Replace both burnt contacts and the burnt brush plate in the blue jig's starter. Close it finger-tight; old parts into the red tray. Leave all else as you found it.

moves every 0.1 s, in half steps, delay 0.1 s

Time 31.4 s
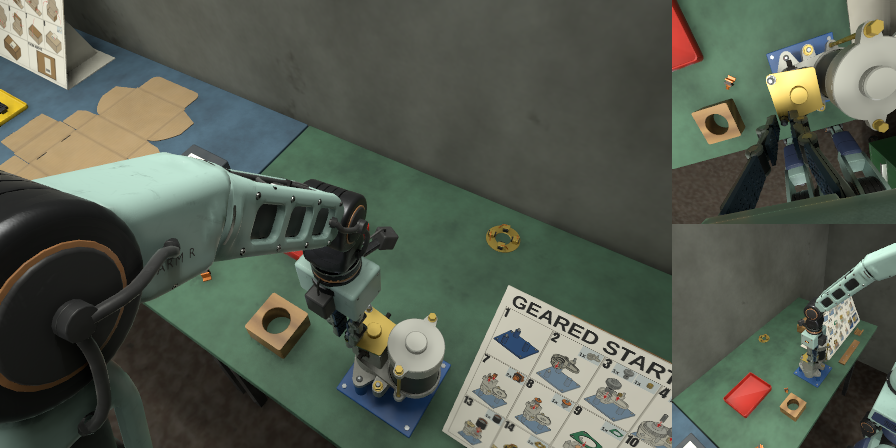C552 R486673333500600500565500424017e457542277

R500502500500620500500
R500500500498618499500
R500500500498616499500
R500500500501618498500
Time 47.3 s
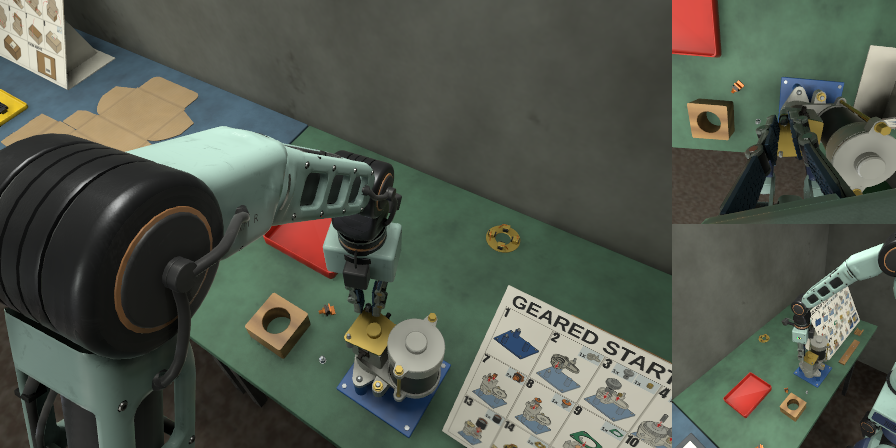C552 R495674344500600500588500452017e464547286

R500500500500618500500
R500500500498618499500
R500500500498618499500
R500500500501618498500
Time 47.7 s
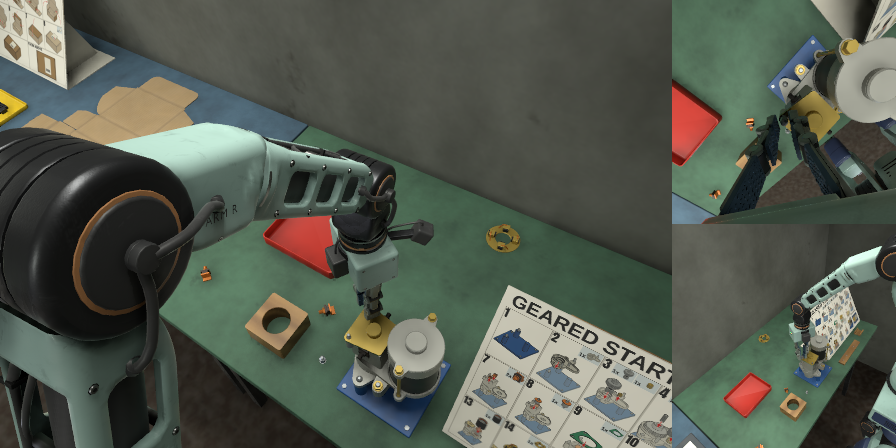C552 R495674344500600500528500404017e461547287

R500500500501618498500
R498500499498618499500
R500500500498620499500
R500500500499620497500
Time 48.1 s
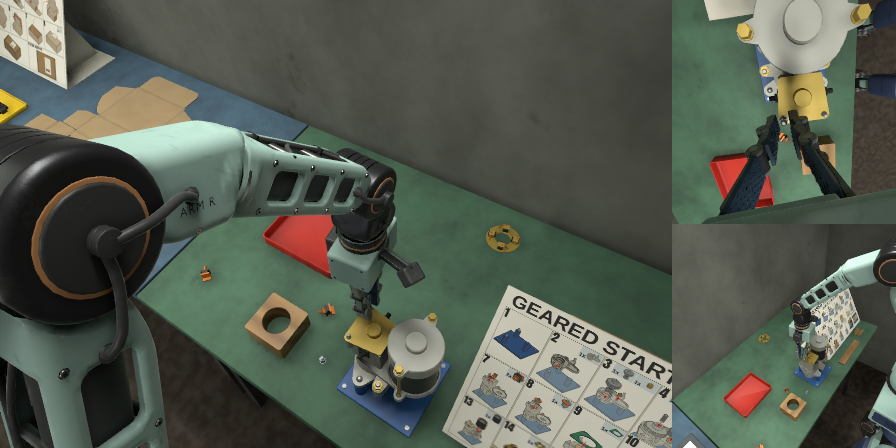C552 R495674344499600500443500418017e456548290

R500500500501614498500
R500500500501606498500
R500500500500580500490
R500500500500538500500
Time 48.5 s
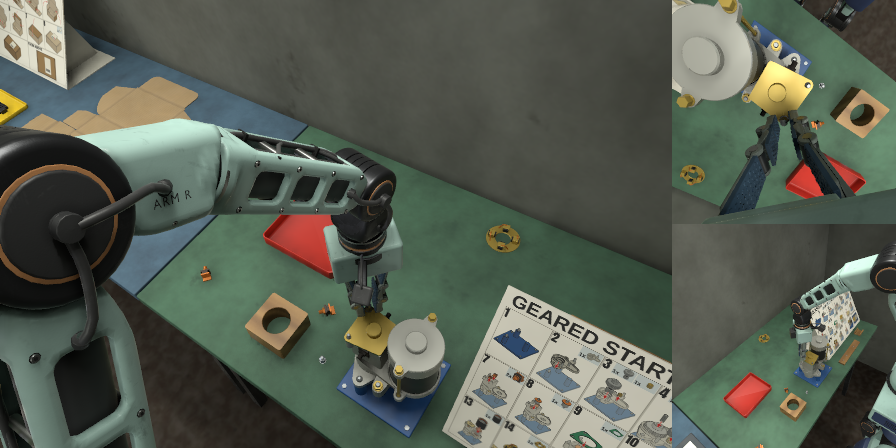C552 R494674344500600500400500491014e449549293

hold
hold
hold
hold
R500500500500476500500
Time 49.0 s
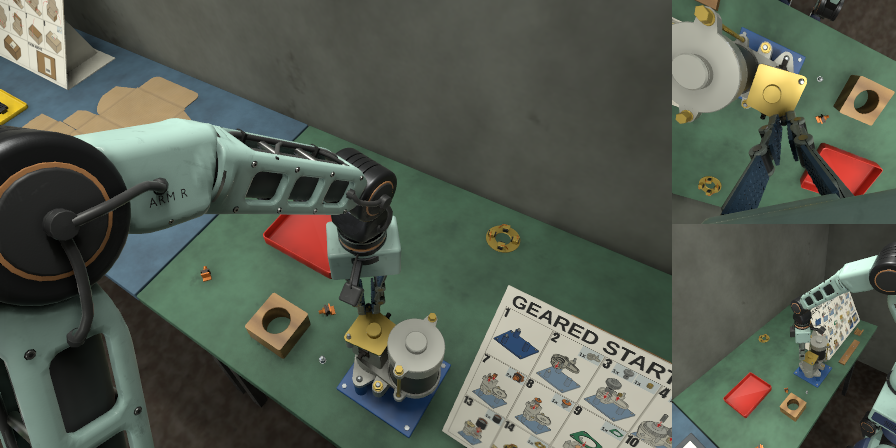C552 R495674344500600500400500495010e449549293

R500500500500436500500
R500500500500406500500
R500500500499392502500
R500500500499382502500
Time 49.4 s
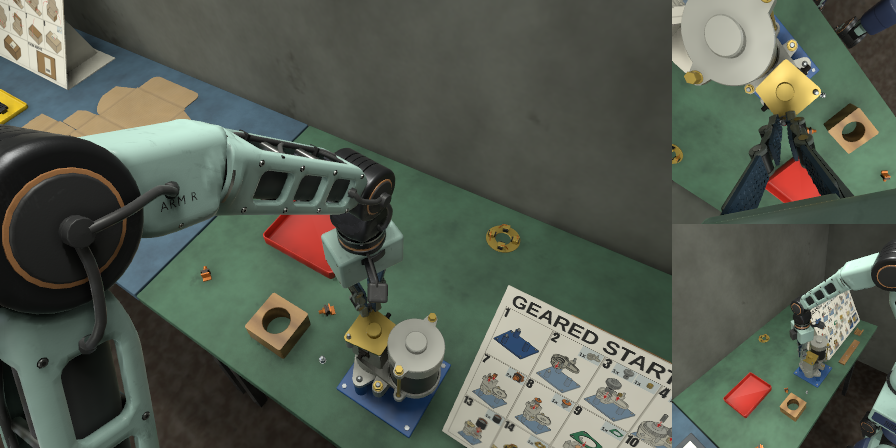C552 R495674344500600500416500446009e452548292

R500500500501382503500
R500500500501380503500
R500500500499382502500
R500500500500382500500
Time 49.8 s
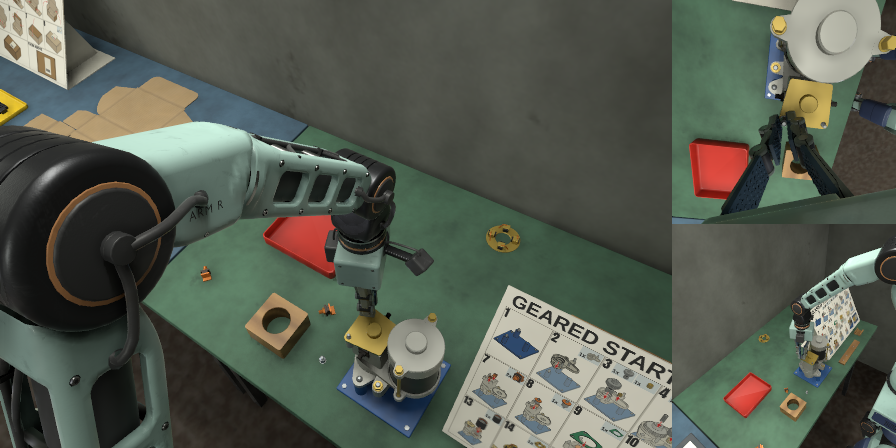C552 R495674344500600500500500400010e459547288

R500500500501380503500
R500500500501382503500
R500500500499382502500
R500500500500382500500
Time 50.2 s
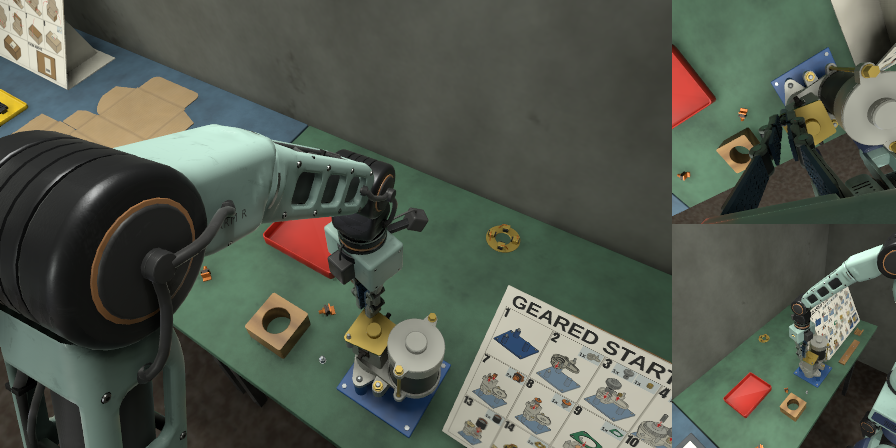C552 R495674344500600500572500430010e463547286

R500500500502382501500
R500500500501380503500e515500492
R500500500499382502500
R500500500500382500500
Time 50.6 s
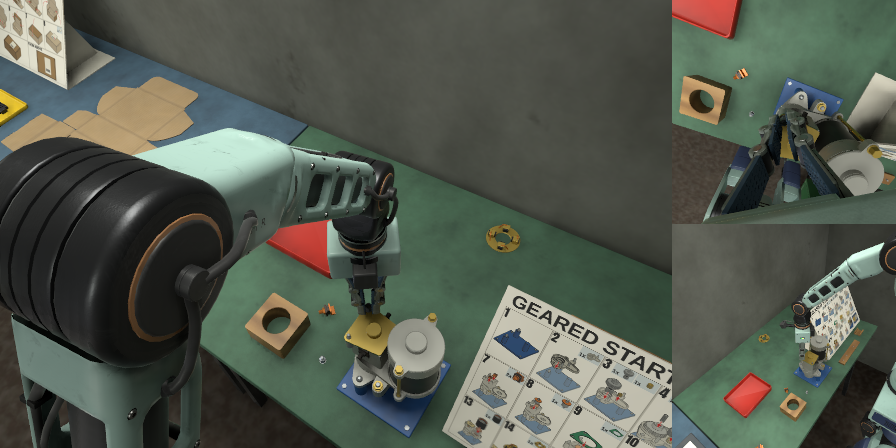C552 R495674344500600500597500523010e467547284

R500500500500380500500
R500500500501382503500
R500500500501382503500
R500500500500382500500
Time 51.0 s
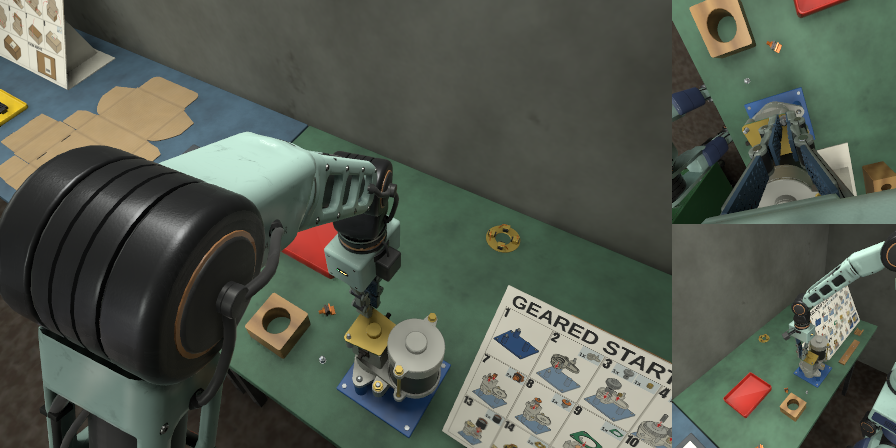C552 R495674344500600500552500585010e471547282

R500500500500382500500
R500500500501386503500
R500500500501396503500
R500500500500422500500
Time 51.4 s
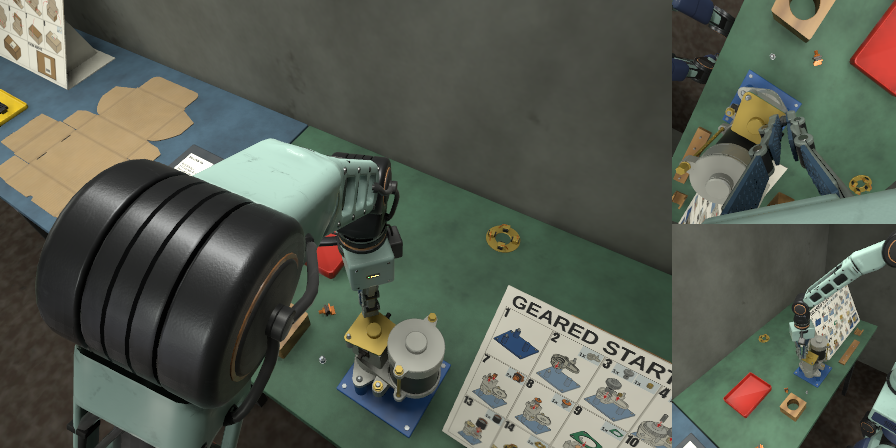C552 R495674344500600500469500595010e476548279

R500500500500464500500
hold
hold
R500500500500500500510
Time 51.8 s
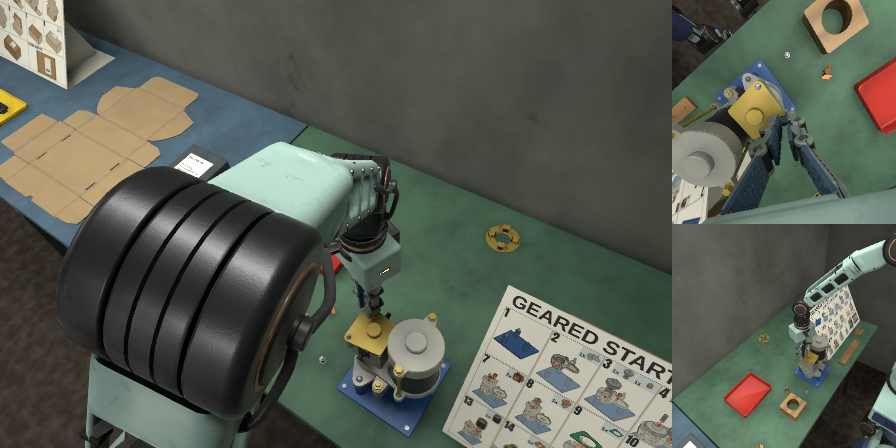C552 R495674344500600500446500584010e479548278

R500500500500500500507
hold
hold
R500500500500506500500
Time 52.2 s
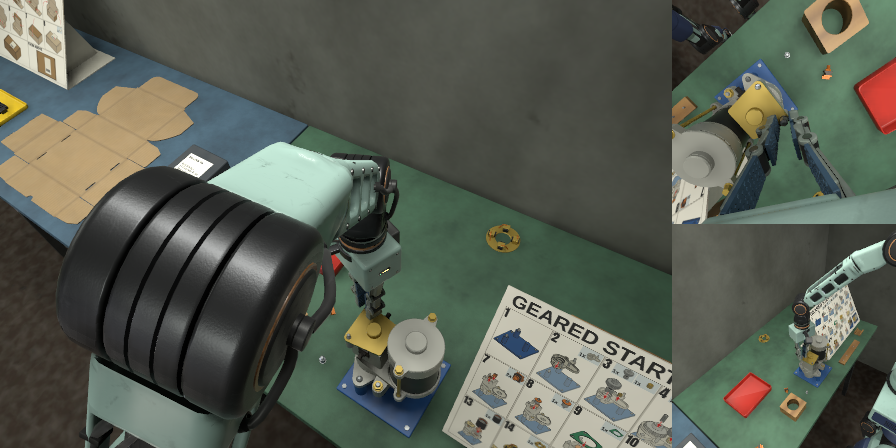C552 R495674344500600500446500584017e479548278

R500500500500542500500
R500500500500580500500
R497500501501604498500
R498500499499614497500
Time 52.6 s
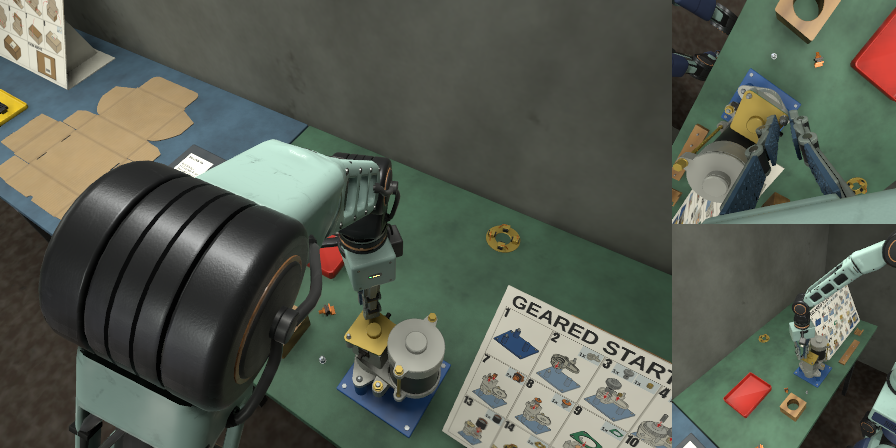C552 R495674344500600500483500599017e477548279

R500500500498620499500
R502498501500618500500
R500500500500618500500
R498500499499618497500
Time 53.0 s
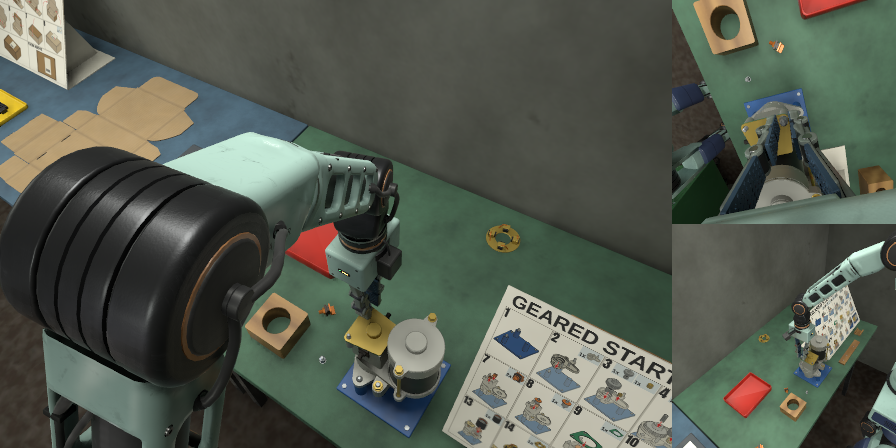C552 R495674344500600500574500567017e471547282

R500500500499620497500
R500500500500618500500
R501500498500618500500
R500500500498620499500
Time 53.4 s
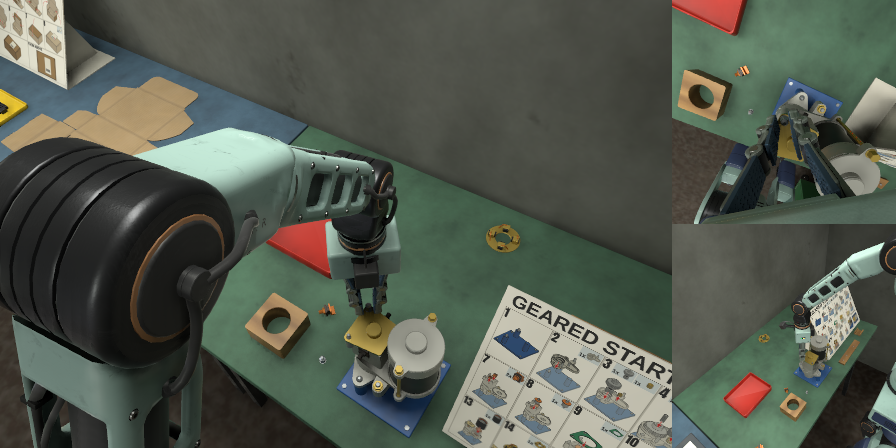C552 R495674344500600500599500483017e466547284

R499500502498618499500
R500500500499616497500
R501500498501618498500
R500500500501618498500
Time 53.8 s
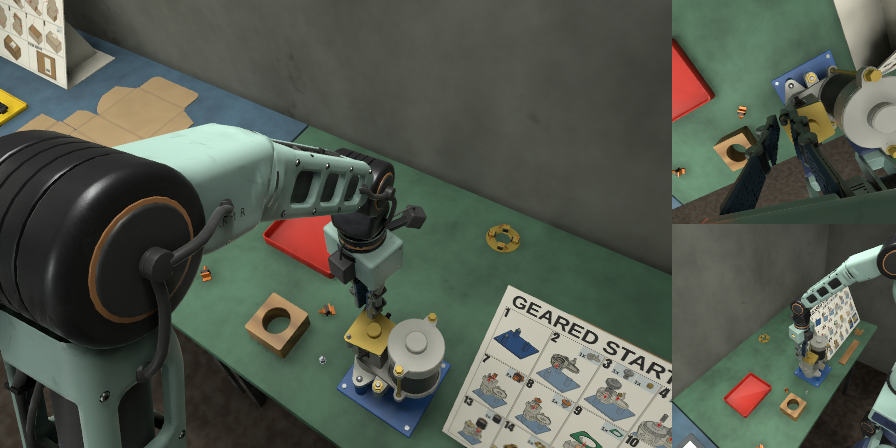C552 R495674344500600500549500413017e461547287

R500500500500618500500
R499502502500618500500
R500500500498618499500
R500500500498618499500
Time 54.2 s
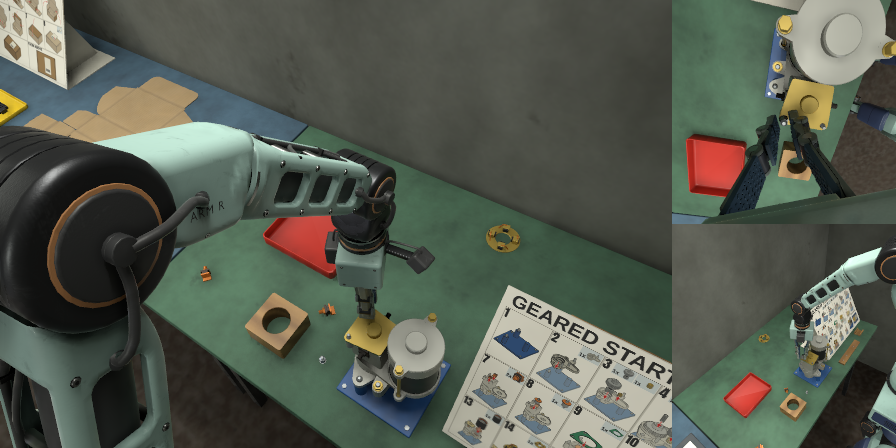C552 R495674344500600500462500407017e457548289

R500500500499618497500e467506517
R500500500499618497500
R500500500501612498500
R502500501501596498490
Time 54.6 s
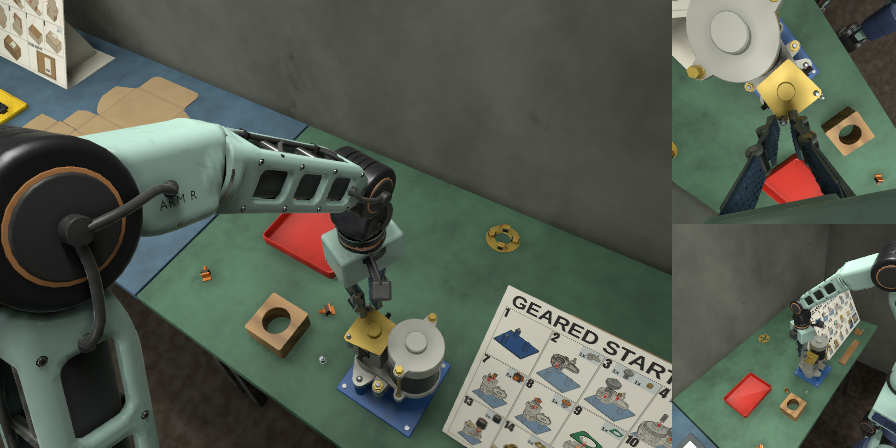C552 R494674344500600500405500469017e450549292

R501500498500558500500
hold
R500500500500502500500
R500500500500494500500
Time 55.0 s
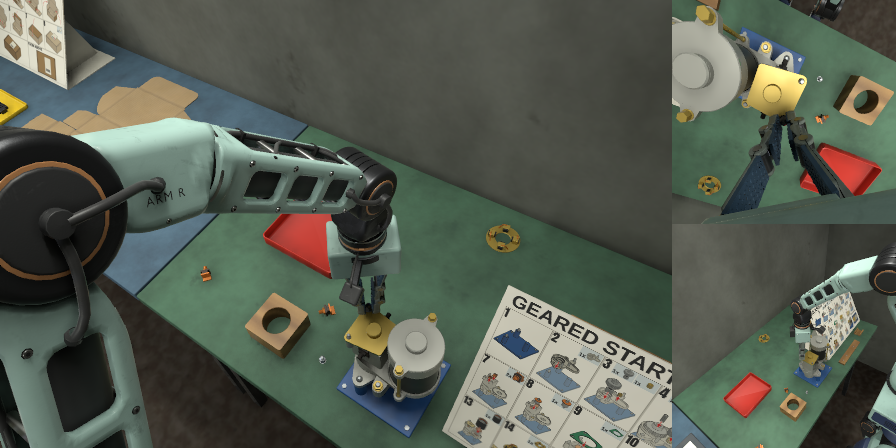C552 R495674344500600500400500495010e449549293

R500500500500458500500
R500500500500418500500
R500500500499394502500
R500500500499386502500
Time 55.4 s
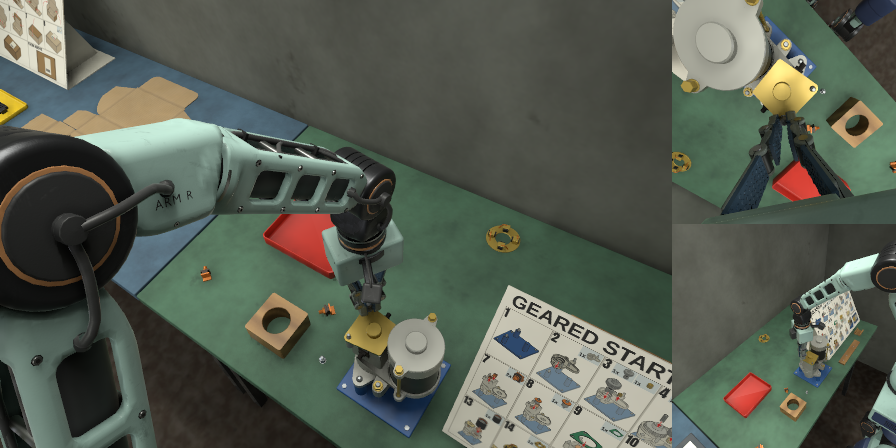C552 R495674344500600500416500446009e452548292

R500500500501382503500
R500500500502380501500
R500500500502382501500
R500500500499380502500
